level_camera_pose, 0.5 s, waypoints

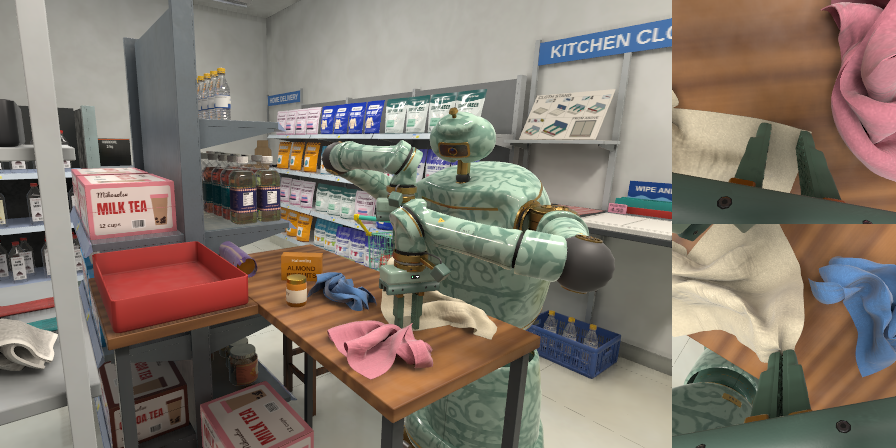R 152 249 925, 0 100 0, -100 0 8, 1. L 150 360 767, 0 100 -1, -96 0 -29, 26. Base. Camera 374, 0 20 98, 100 -2 0
R538562481500600500400500508001 L537590442500600499404500471026 B500500500

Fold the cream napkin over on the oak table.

R538562481500600500400500508000 L539590442500600499404500471011
